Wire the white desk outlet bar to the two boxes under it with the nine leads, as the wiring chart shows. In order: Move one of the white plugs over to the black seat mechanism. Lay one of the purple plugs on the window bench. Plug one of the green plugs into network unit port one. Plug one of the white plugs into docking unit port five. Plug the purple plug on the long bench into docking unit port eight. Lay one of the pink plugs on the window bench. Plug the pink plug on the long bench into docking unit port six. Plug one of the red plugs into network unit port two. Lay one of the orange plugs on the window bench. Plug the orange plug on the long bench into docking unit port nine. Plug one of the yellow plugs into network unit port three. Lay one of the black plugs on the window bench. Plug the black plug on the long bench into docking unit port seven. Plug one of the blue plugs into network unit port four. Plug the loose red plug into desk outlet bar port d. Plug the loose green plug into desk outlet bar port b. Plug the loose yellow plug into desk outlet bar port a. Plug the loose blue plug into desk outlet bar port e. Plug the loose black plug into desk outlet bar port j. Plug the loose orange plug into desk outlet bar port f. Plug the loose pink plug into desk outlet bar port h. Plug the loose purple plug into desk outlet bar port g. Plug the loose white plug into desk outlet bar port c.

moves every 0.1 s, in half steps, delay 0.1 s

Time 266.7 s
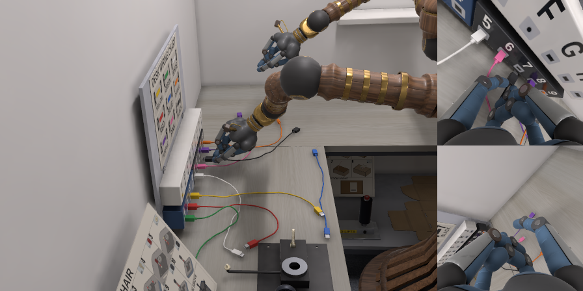C529 R532680729422563508562578494000t500527637i522500679m500474593r477501679e681601755 L485726634427567507433426504000t500474637i513495677m500526595r487497676e547620543

hold
hold
hold
hold
L490498498500498502500
L482500500501496504500e501508515
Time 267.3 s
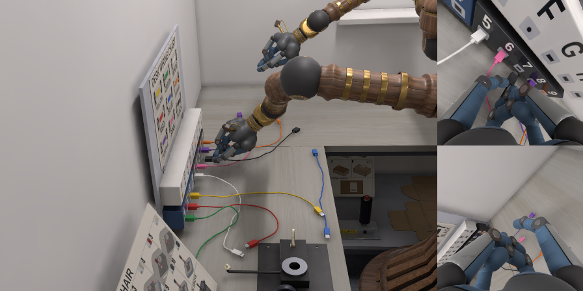C529 R532680729422563508562578494000t500527637i522500679m500474594r477501679e681601755 L484726634426567507433426504000t500474637i513495677m500526595r487497676e547620543

L482500500
L487496501
hold
hold
hold
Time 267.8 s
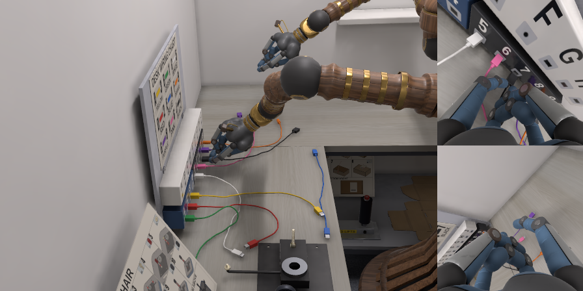C529 R533680729422563508562578494000t500526637i522500679m500474594r477501679e681601755 L481726635425566506434425503000t500474637i513493677m500526594r487494676e547620545

hold
hold
L503500497
L511500497
L517498496498502500500
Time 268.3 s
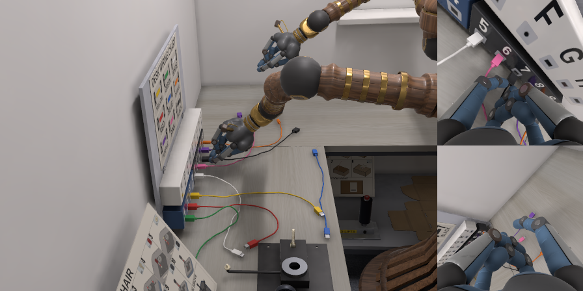C529 R532680729422563508562578494000t500527637i522500679m500474594r477501679e681601755 L482726634425566506434425503000t500473637i513495677m500526594r487496676e547620545

L519494496
L515494497
hold
hold
hold
hold
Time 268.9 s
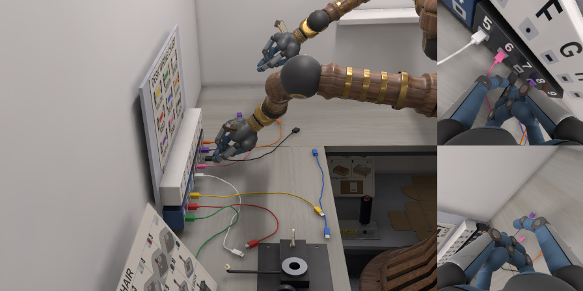C529 R532680729422563508562578494000t500527637i522500679m500474594r477501679e681601755 L485726634426567506434425504000t500473637i513495677m500526594r487497676e547619544

hold
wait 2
L490498500502498500500
L481500502
L482500500
L488496499
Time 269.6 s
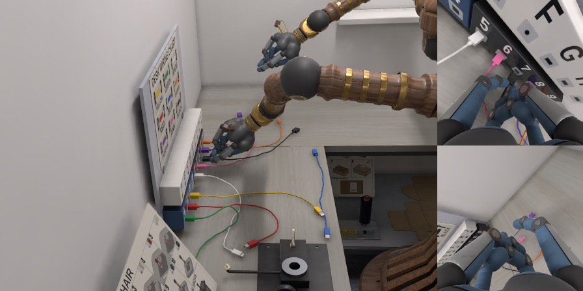C529 R532680729422563508562578494000t500526637i522500679m500474594r477501679e681601755 L481726635426567506433426503000t500473637i513494677m500526594r487495676e547621545

hold
hold
hold
hold
hold
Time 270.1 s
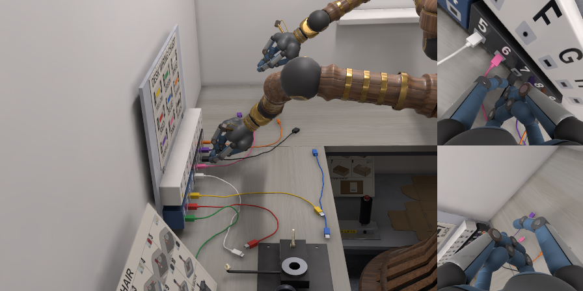C529 R532680729422563508562578494000t500527637i522500679m500474594r477501679e681601755 L481726635426567506433426503000t500474637i513493677m500526595r487494676e547621545

L505498497
L511500497
L517498496e502494509
L519492496499502498500e503488505
L513492497
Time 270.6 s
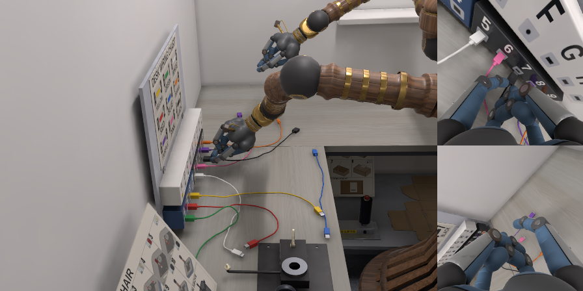C529 R532680729422563508562578494000t500526637i522500679m500474594r477501679e681601755 L484725635426567506433426504000t500474637i513495677m500526594r487497676e547619545

hold
hold
hold
L502498499
hold
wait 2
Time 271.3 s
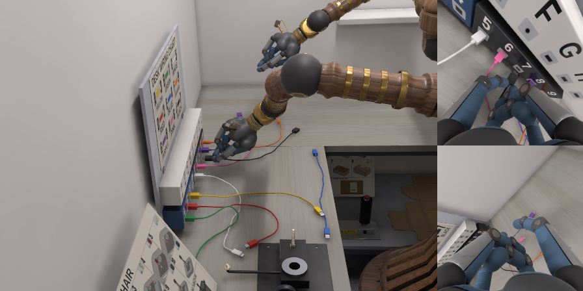C529 R532680729422563508562578494000t500527637i522500679m500474593r477501679e681601755 L485725634426567506433426504000t500474637i513495677m500526594r487497676e547618544

L492500500
L481500502501498502500
L482498500
L488496499
hold
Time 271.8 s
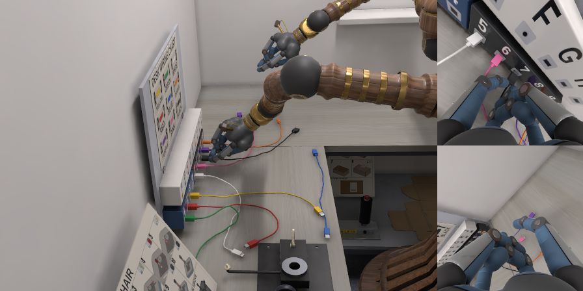C529 R532680729422563508562578494000t500527637i522500679m500474594r477501679e681601755 L481725635426567505433426503000t500473637i513494677m500526594r487495676e547620545

hold
hold
hold
hold
L496498499
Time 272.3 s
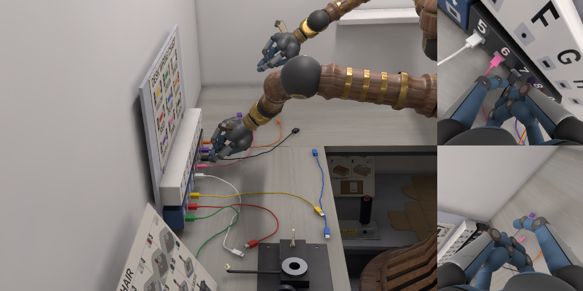C529 R532680729422563508562578494000t500526637i522500679m500474594r477501679e681601755 L481725635426567505433426503000t500474637i513494677m500526595r487495676e547620545

L492496498
L486494499
L478492499
L473490500
L471490499r520505487
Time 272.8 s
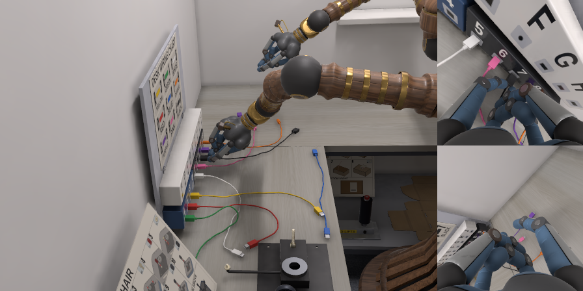C529 R533680729422563508562578494000t500527637i522500679m500474594r477501679e681601755 L478724635426567505433426503000t500474637i513490677m500526595r487492676e547620545

L476492498501500502500i480507487
L478494499i479508487r519507488
L478494499
L482496500
L490500498
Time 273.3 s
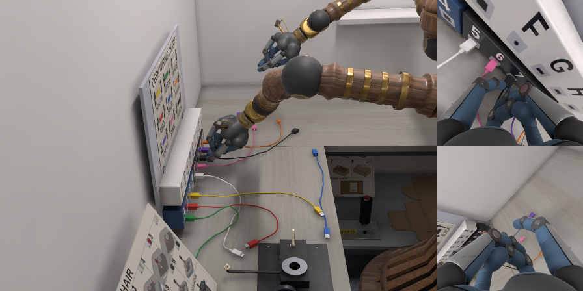C529 R533680729422563508562578494000t500526637i522500679m500474594r477501679e681601755 L477724635427568505432426503000t500473637i514486677m500526594r488487675e547620545

L499504498
L505506497
L509506496e501502506
hold
L503498497
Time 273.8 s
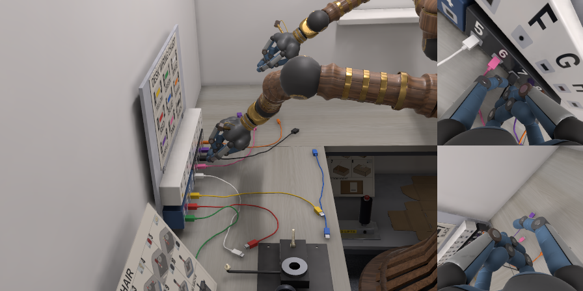C529 R532680729422563508562578494000t500527637i522500679m500474594r477501679e681601755 L479725635426567506433426503000t500474637i514495677m500526594r488496676e547620545

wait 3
Li479501487
Li511500500r489500500
hold
hold
Li504502502r494502502
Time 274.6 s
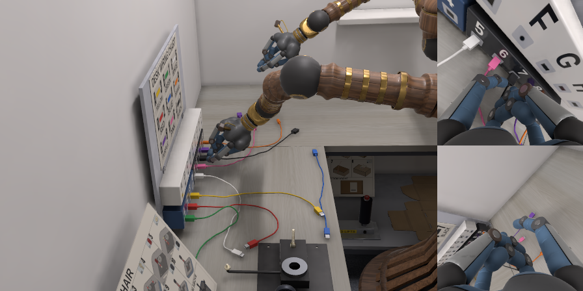C529 R532680729422563508562578494000t500527637i522500679m500474594r477501679e681601755 L479725635426567506434425503000t500473637i521495677m500526594r480496675e547620545

Li497504502r501503503
Li495504501r505503502
Li495503500r505502501
Lr504501501
Li498501500
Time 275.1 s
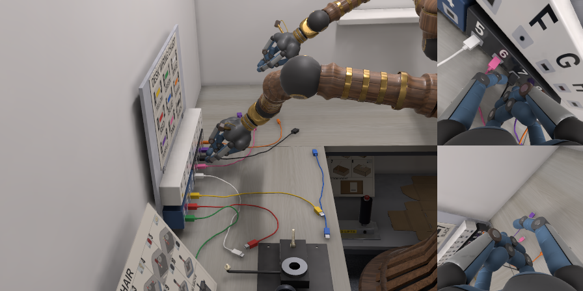C529 R532680729422563508562578494000t500526637i522500679m500474594r477501679e681601755 L479725635426567506433425503000t500474637i519499679m500526594r481499678e547620545

hold
Li497501500
Li496501500r502501499
Li496501500r502502498
L507490498i496501499r503502498
L515472497i496501498r503502497
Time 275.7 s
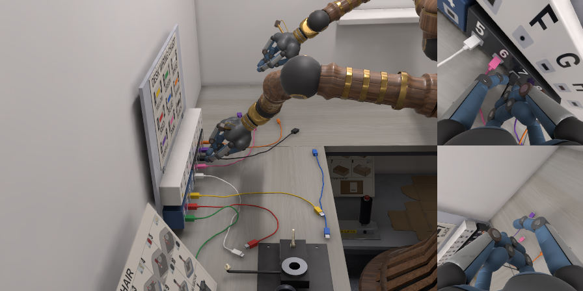C529 R532680729422563508562578494000t500527637i522500679m500474593r477501679e681601755 L480724635426567506434425503000t500473637i516500680m500526594r483501678e547619545

L536458496500498500500i498501497r501500499
L560452492i501500500r499499501
L559460488500496500500i503499501e501484486
L531482489e498504491
L508498494r499499501e498508500
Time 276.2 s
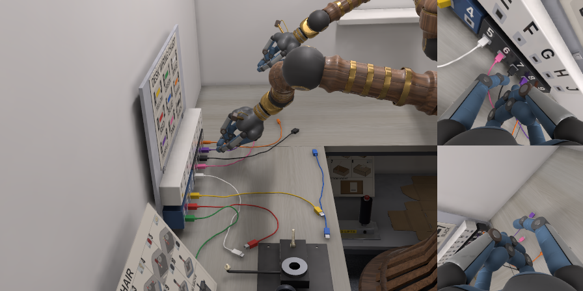C529 R533680729422563508562578494000t500527637i522500679m500474594r477501679e681601755 L491715633425567504433425501000t500474637i516500679m500526594r483501678e548613541

Li501500500e499506504
Li501500500
hold
L508496494500498500500
L526492486500494500500
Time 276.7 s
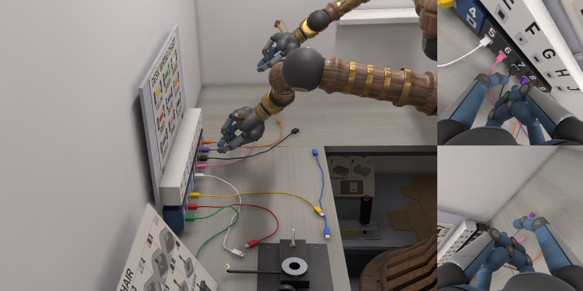C529 R532680729422563508562578494000t500527637i522500679m500474593r477501679e681601755 L491715633426567504433426501000t500474637i517500679m500526594r482500679e548613541

L542488479500490500500
L549486477500488500500
L551490469500484500500
L556498454500474500500e502498511
L564506439498466500500e501504515
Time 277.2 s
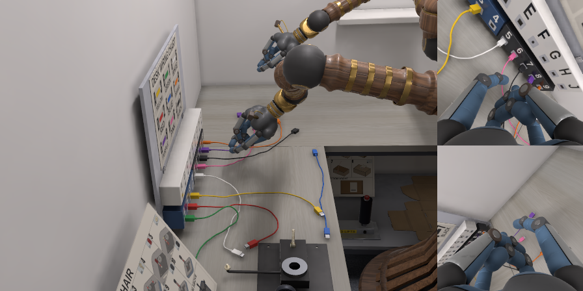C529 R532680729422563508562578494000t500527637i522500679m500474594r477501679e681601755 L504713624426567493434426491000t500473637i517500679m500526594r482500679e549611541

L565512436498462500500e498512516
L561514435498460500500e497520514
L559514434498460500500e496522509
L561514435499460498500e495524505
L561512435499460498500e495524503
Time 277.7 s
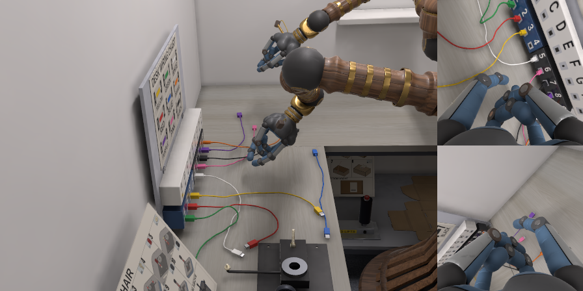C529 R532680729422563508562578494000t500527637i522500679m500474594r477501679e681601755 L521717606433567468440426469000t500474637i517500679m500526594r482500679e548614542

L560514432498460500500
L560516432498462500500e496520499
L558514432499462498500e502494509
L558514432499460498500e501498504
L560512432499460498500e499504496
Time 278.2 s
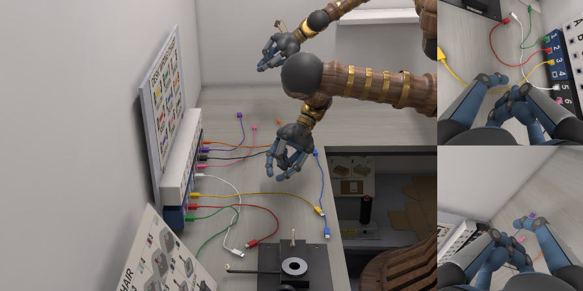C529 R532680729422563508562578494000t500527637i522500679m500474594r477501679e681601755 L537721587449567447454426450000t500473637i517500679m500526594r482500679e547616541

L560514432499460498500e501490496
L558514432500460500500e500492490
L558514432500460498500e496514474
L558514430499460498500e493520461
L558514430499460498500
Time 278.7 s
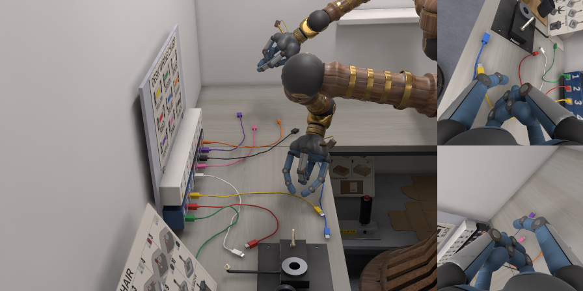C529 R532680729422563508562578494000t500526637i522500679m500474594r477501679e681601755 L554724569471568433474427437000t500474637i517500679m500526594r482500679e547617535

L556514431500460498500
L553512435500464498500
L547512443500468498500
L532508462500478498500
L517504480500488500500e501502488
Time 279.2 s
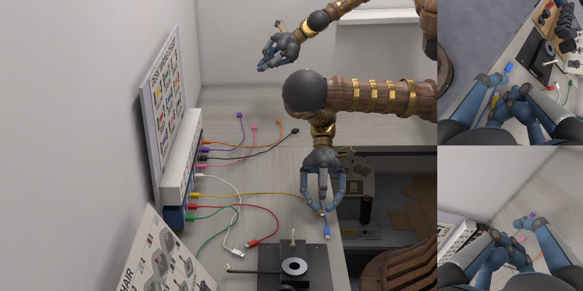C529 R532680729422563508562578494000t500527637i522500679m500474593r477501679e681601755 L567728553492569428493427432000t500473637i517500679m500526594r482500679e546621522

hold
L503500497
hold
hold
hold
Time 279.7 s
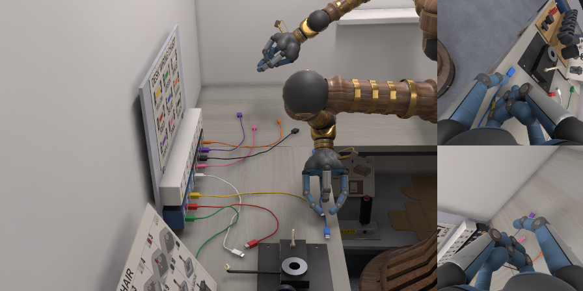C529 R532680729422563508562578494000t500527637i522500679m500474594r477501679e681601755 L567728552493568427495427432000t500473637i517500679m500526594r482500679e546621521

hold
hold
L502508490
L502516482500502498500
L502524476500504498500
L502530476500504500500
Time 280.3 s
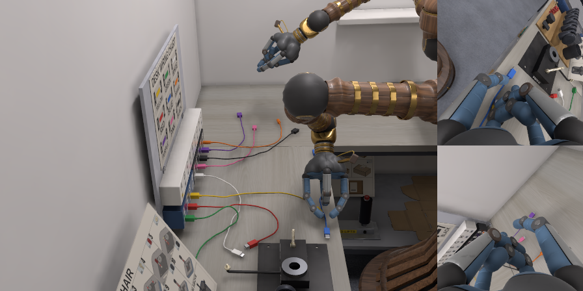C529 R532680729422563508562578494000t500527637i522500679m500474593r477501679e681601755 L567731549493568427493427432000t500474637i517500679m500526594r482500679e546623519

L501528480
L501522488
L500518490
L500516490
L501514494
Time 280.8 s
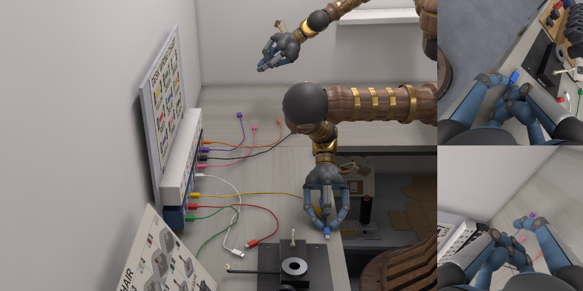C529 R532680729422563508562578494000t500527637i522500679m500474594r477501679e681601755 L567737546492568427493427432000t500473637i516502678m500526594r484502678e546627518

L501518496i501498501
Li503495502r498494501
Li505489503r496487502
L501510494i507483504r494482503
Li509482505r492482504
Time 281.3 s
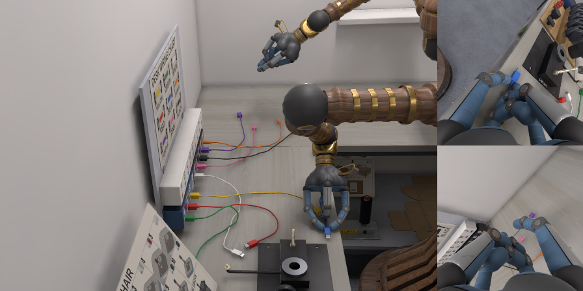C529 R532680729422563508562578494000t500526637i522500679m500474594r477501679e681602755 L567738546492567426493426433000t500474637i515504677m500526594r485504678e546628519

Li510482505r490482505
hold
Li484497492r517497492
Li478496486r522496486
hold
Lm500498516
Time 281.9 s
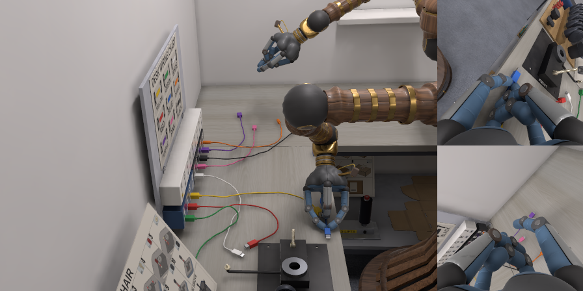C529 R532680729422563508562578494000t500527637i522500679m500474594r477501679e681602755 L567738546492567427493426433000t500474637i510505676m500526594r489505676e546628519

Lm500496520
Lm500498517
hold
Lm500499514
Lm500499515
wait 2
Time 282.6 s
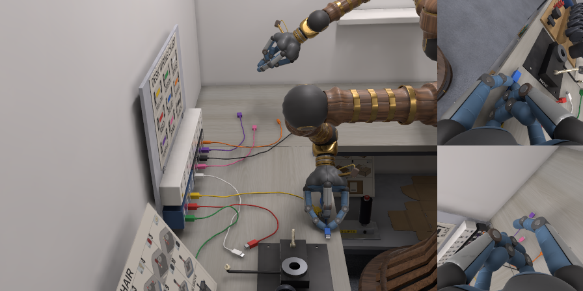C529 R532680729422563508562578494000t500527637i522500679m500474594r477501679e681601755 L567738546492568427493426433000t500473637i510505676m500525594r489505676e546628518

L499506494
L500502492e500494498
L499496487
L499492485
L499490485500500500500
L500484490500502500500
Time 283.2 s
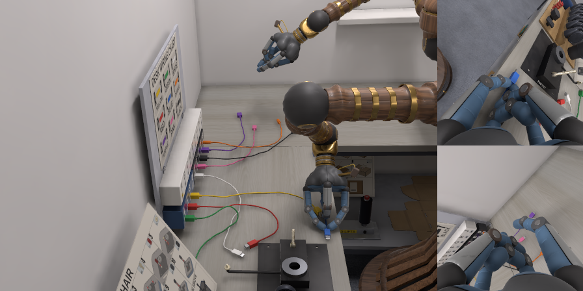C529 R532680729422563508562578494000t500526637i522500679m500474594r477501679e681601755 L567737543492568427493427433000t500474637i510499676m500525594r489499676e546625516

L495468503500504500500i481499487r519499487
L488450516500508500500
L478436521500514500500i480499486r520499486e507448512
L468430521500518500500e510438509
L457430523500524500500e513438507
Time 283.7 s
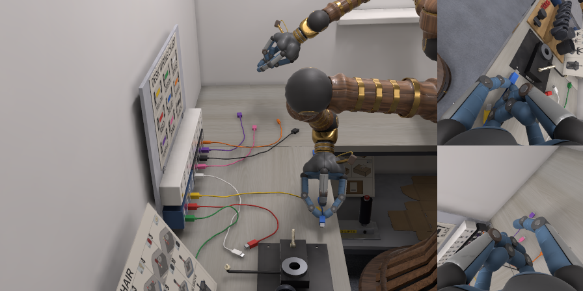C529 R532680729422563508562578494000t500527637i522500679m500474593r477501679e681601755 L562723548485568428485427433000t500473637i510498676m500526594r489498676e548614517

L449436523500530500500e514442503
L444448526500534500500e513452507
L441460529500536502500e510462509
L443480531500536502500e507476514
L447496532500536502500
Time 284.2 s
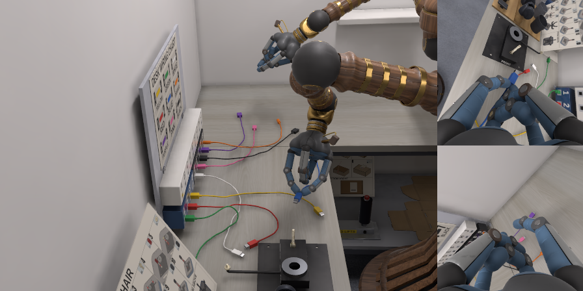C529 R532680729422563508562578494000t500527637i522500679m500474594r477501679e681601755 L545710556464568436466427441000t500473637i510497676m500525594r489498676e552601518

L451504531500534502500
L454508530500532502500
L454510528502532500500
L455512526502532500500e497514489
L455512526501532502500e493528480
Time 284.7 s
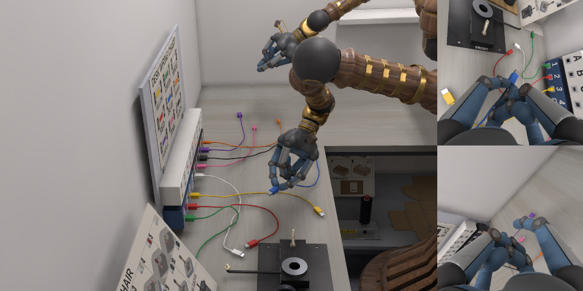C529 R532680729422563508562578494000t500527637i522500679m500474593r477501679e681601755 L531712565446568450449427455000t500474637i510497676m500525594r489498676e551601519

L454512528501532502500e494522482
L454510528501532502500e496518481
L456510528500532500500e494532466
L455512526502534500500e498528467
L453512526501534502500e498528465
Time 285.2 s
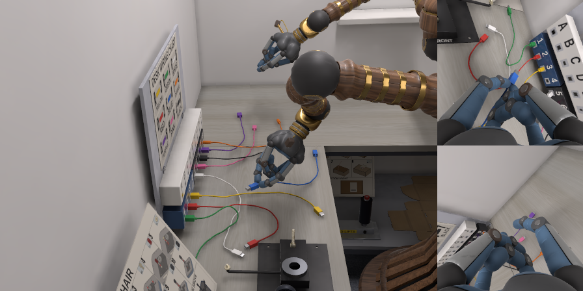C529 R532680729422563508562578494000t500527637i522500679m500474594r477501679e681601755 L518715574434568468439426472000t500473637i510497676m500526594r489498676e550607513

L453510526501532502500e498538458
L454510528502532500500
L452510527502532500500
L452510527501532502500
L453512526502532500500
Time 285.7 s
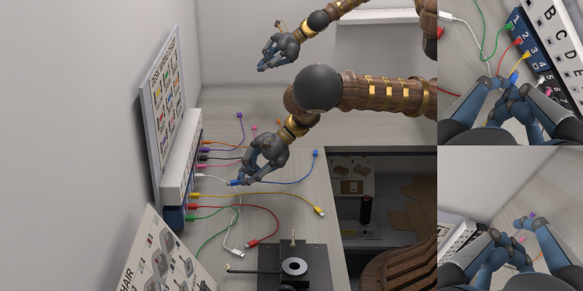C529 R532680729422563508562578494000t500527637i522500679m500474593r477501679e681601755 L504717583427567488434426491000t500473637i510497676m500525594r489498676e551611505

L451514523504532501500
L450516521504526501500e502506484
L451518517502520500500
L456520512502514500500
L460524505
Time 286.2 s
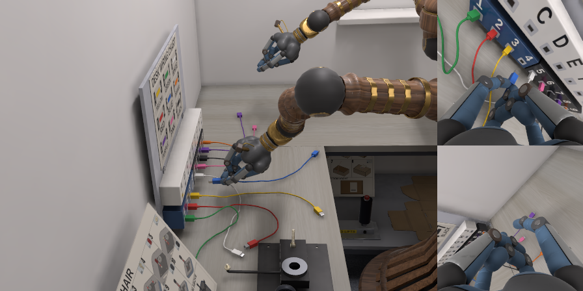C529 R532680729422563508562578494000t500527637i522500679m500474594r477501679e681601755 L489723590426567505433426505000t500473637i510497676m500525594r489498676e551613503

L465522500502502500500
L471518499
L482512500
L490506500
hold
